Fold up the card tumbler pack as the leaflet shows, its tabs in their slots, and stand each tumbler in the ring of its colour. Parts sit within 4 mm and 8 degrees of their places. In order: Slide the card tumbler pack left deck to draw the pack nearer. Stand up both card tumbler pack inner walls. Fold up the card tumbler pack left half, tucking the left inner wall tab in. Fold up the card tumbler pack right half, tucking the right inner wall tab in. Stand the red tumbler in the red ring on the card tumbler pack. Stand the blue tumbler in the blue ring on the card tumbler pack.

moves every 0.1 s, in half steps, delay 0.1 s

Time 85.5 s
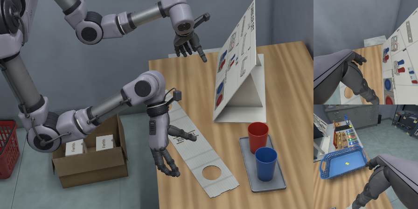C541 R490756486560580491449529419096t515488623i526605624m505606625r484606622l460602603e397729492 L507765616535593487535474410096t515512623i526395624m505394625r484394622l460398603e417721609

hold
B495500500
B482500502
B466500504
B453500505
B447500505
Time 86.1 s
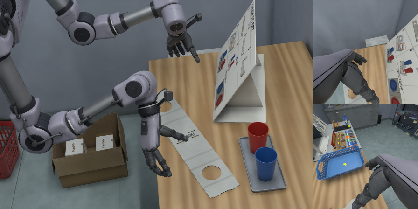C541 R482756486560580492450529419096t515488623i526605624m505606625r484606622l460602603e391729492 L498764617535593487536474411096t515512623i526395624m505394625r484394622l460398603e411721609

B451501504
B461501504
B474500503
hold
hold
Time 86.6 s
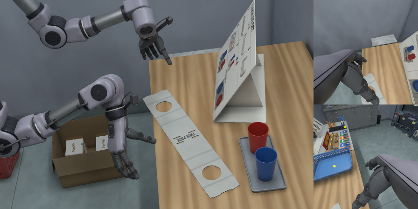C541 R461757486560580493451529418096t515488623i526605624m505606625r484606622l460602603e369729491 L475765617535593487537474411096t515512623i526395624m505394625r484394622l460398603e387721608

hold
hold
hold
hold
hold
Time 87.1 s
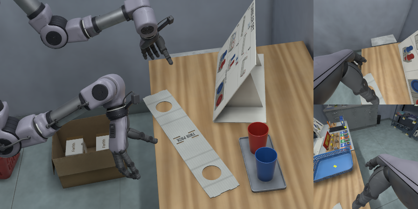C541 R462756486560580493451529418096t515488623i526605624m505606625r484606622l460602603e369729491 L477765617536593487537474411096t515512623i526395624m505394625r484394622l460398603e387721608

Lm500504500
Lm500524497r501516501l501505502
Lm500550480r504544492l506528506
Li500501500m500554456r505561465l512556490
Lm500532457r503546448l511556461
Lm500511475l506530454
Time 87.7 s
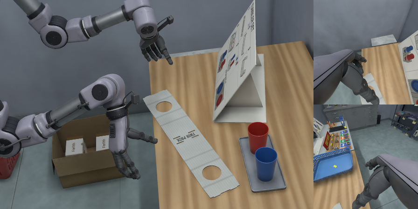C541 R462756486560580493451529418096t515488623i526605624m505606625r484606622l460602603e369729491 L477765617536593487537474411077t515512623i526395625m505446603r488441610l467431608e387721608

Li500499500r500503481l501506471
Lm500501495r500499492l500499489
Lr500499496l500500496
Rm500496500
Rm500476497r501484501l501495502
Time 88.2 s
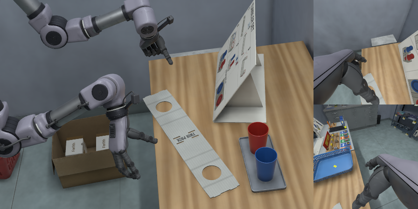C541 R462756486560580493451529418096t515488623i526605624m505606625r484606622l460602603e369729491 L477765617536593487537474411072t515512623i526395624m505456575r489460567l473462561e387721608

Rm500450480r504456492l506472506
Ri500499500m500446456r505439464l512444490
Rm500468457r503454448l511444461
Rm500489475r501481459l506470454
Ri500501500l501494471
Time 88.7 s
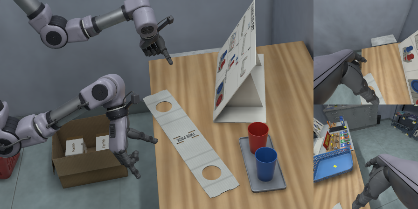C541 R462756486560580493451529418072t515488623i526604625m505546585r489542587l472544592e369729491 L477765617536593487537474411072t515512623i526395625m505456574r489460566l473462560e387721608

Rm500499495r500501493l500501489
Rl500500496
hold
Rr500500499 L503502503501500496500
L505504505502500492500
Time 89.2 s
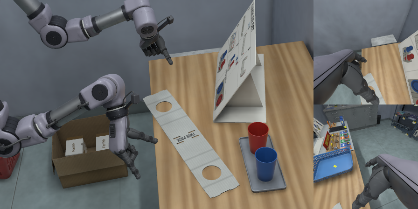C541 R462756486560580493451529418072t515488623i526605625m505544574r489540567l473538560e369729491 L477765617536593487537474411072t515512623i526395625m505456574r489460566l473462560e387721608

L508506508505502489500
L512508510506502485500
L515508513505502481500
L517508515506502477500
L517506515508504471500
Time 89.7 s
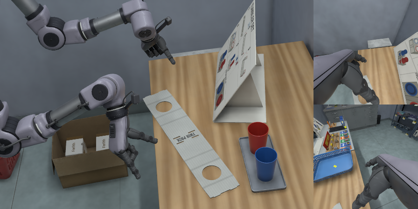C541 R462756486560580493451529418072t515488623i526605625m505544574r489540566l473538560e369729491 L480766619546588490533473410072t515512623i526395625m505456574r489460566l473462560e384723608

L519504514509506467500
L517504513510506465500
L520500512509508461500
L517492507510512457500
L514486502510514457500
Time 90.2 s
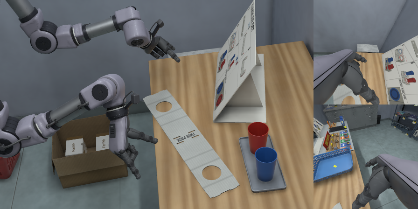C541 R462756486560580493451529418072t515488623i526605625m505544574r489540566l473538560e369729491 L486767623569572493520472406072t515512623i526395625m505456574r489460566l473462560e375726608

L513480497508516455500
L512468493511522451500
L511458489516526450500
L511446482520532452500
L511436476526538451500
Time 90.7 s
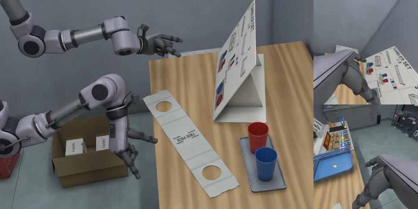C541 R462756486560580493451529418072t515488623i526605625m505544574r489540566l473538560e369729491 L490759622591540485493479402072t515512623i526395625m505456574r489460566l473462560e363729609

L510426470534542453500
L509422461542546454500
L507422454552550456500
L500430446561554461500
L496440441568554463500
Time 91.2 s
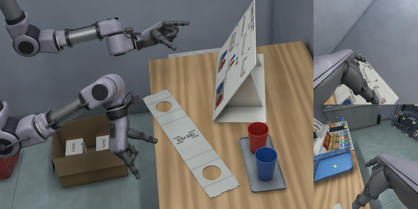C541 R462756486560580493451529418072t515488623i526605625m505544574r489540566l473538560e369729491 L493738611589512456454523414072t515512623i526395625m505456574r489460566l473462560e358730614

L488456439574554466500
L481476443576556471500
L472500451577556476500
L463520463578556480500
L458536478575554485500
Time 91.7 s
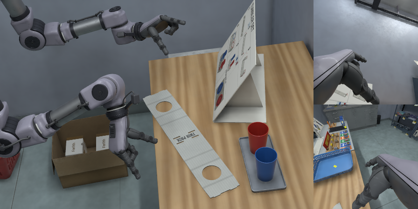C541 R462756486560580493451529418072t515488623i526605625m505544574r489540566l473538560e369729491 L488731595564529429440577477072t515512623i526395625m505456574r489460566l473462560e363729622

L454548493569550492500
L454554510568548496500
L451556526564546501500
L451554540561544504500
L453552551556540507500
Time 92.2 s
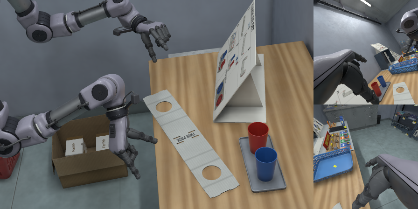C541 R462756486560580493451529418072t515488623i526605625m505544574r489540566l473538560e369729491 L474745595536569437452571551072t515512623i526395625m505456574r489460566l473462560e368727630

L455546558551536510500
L458536561544530512500
L461528560540526513500
L465522559536522512500
L469516554530520510500
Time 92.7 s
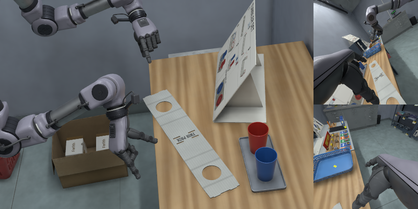C541 R462756486560580493451529418072t515488623i526605625m505544574r489540566l473538560e369729491 L461757610513593465469537588072t515512623i526395625m505456574r489460566l473462560e371725636

L475510547524516511500
L479506538520512510500
L486504527515508506500
L491502516509504505500
L495500509503502503500
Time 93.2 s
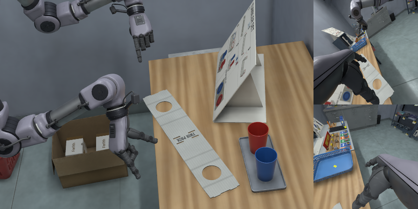C541 R462756486560580493451529418072t515488623i526605625m505544574r489540566l473538560e369729491 L454760622502599484479516597072t515512623i526395625m505456574r489460566l473462560e373723638

hold
L500500500
hold
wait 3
R505500497499500498500
R513498491495502495500
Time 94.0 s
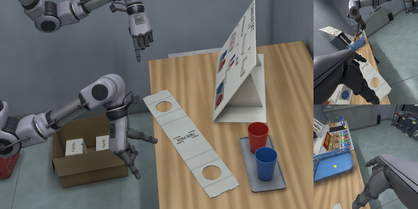C541 R462756486560579493451529418072t515488623i526605625m505544574r489540566l473538560e369729491 L454760623501599486480514597072t515512623i526395625m505456574r489460566l473462560e374723639

R524494482491502489500
R537488473484502483500
R547482465479504478500
R559476460474502474500
R568468459469500469500
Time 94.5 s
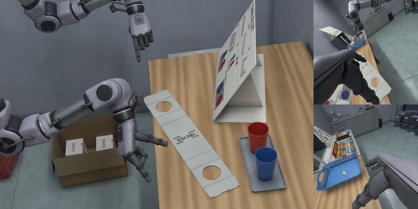C541 R472753479570569481453525416072t515488623i526605625m505544574r489540566l473538560e371729491 L454760623501599486480514597072t515512623i526395625m505456574r489460566l473462560e374723638

R572460458464496465500
R577452461460492464500
R584440467454486462500
R588432483451480461500
R589432502449472465500
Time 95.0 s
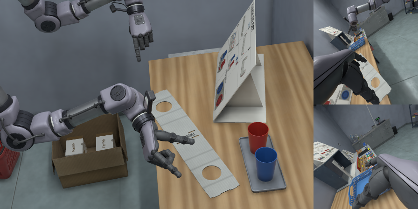C541 R493739469589534469465506407072t515488623i526605625m505544574r489540566l473538560e378728494 L454760623501599486480514597072t515512623i526395625m505456574r489460566l473462560e374723638

R591436523448462469500
R591442546446454477500
R588456570446448485500
R587468591444442493500
R581486605445440503500
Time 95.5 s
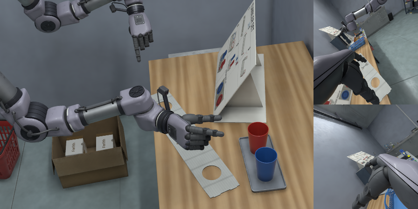C541 R517724481600506498500465406072t515488623i526605625m505544574r489540566l473538560e387725499 L454760623501599486480514597072t515512623i526395625m505456574r489460566l473462560e374723638

R571508617446438516500
R560530620445438526500
R548546617441438533500e542478520
R535558607442444538500
R520568593445450543500
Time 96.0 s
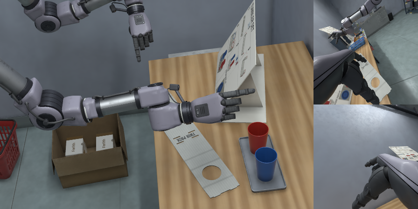C541 R533730512584535541553433449072t515488623i526605625m505544574r489540566l473538560e398720505 L454760623501599486480514597072t515512623i526395625m505456574r489460566l473462560e374723638

R509576573443454547500
R496578551445462549500
R485574531449470548500
R475566516454474547500
R471556500456480546500
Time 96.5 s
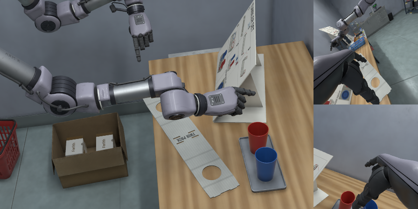C541 R531751527544582536588452503072t515488623i526605625m505544574r489540566l473538560e408713510 L454760623501599486480514597072t515512623i526395625m505456574r489460566l473462560e374723638

R470546490459484543500
R471534486465490538500
R474524482468492533500
R476516483474494526500
R480510484480496521500
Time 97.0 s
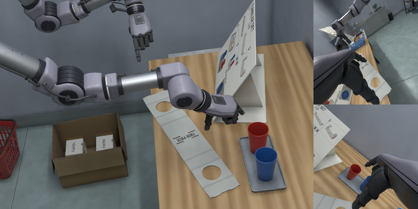C541 R523762523509599509596489524072t515488623i526605625m505544574r489540566l473538560e415708514 L454760623501599486480514597072t515512623i526395625m505456574r489460566l473462560e374723638

R487506488486498515500
R493502494492500508500
hold
R498502499
hold
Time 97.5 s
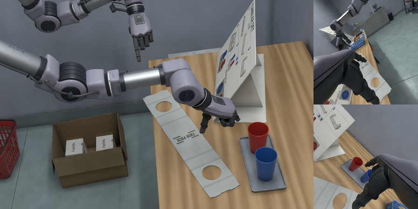C541 R520763520500600500597500525072t515488623i526605625m505544574r489540566l473538560e417706515 L454760623501599486480514597072t515512623i526395625m505456574r489460566l473462560e374723639

hold
Rt500502501i500498501 Lt500498501i500502501
Rt500504501i500496501 Lt500495502i500505502r500500499l500500499
Rt500516504i499485504m500500498r500500498l500500498 Lt500484504i499515504m500500498r500500497l500500498
Rt500503501i500497501m500499500r500499500l500500499 Lt500498500i500502500m500500501r500501500l500501500
Rt500506501i500494501r500500499 Lt500494501i500505501m500500499r500500499l500500499
Rt500513502i499487502m500500498r500501498l500500498 Lt500506499i501492498m500500501r500500502l500500501
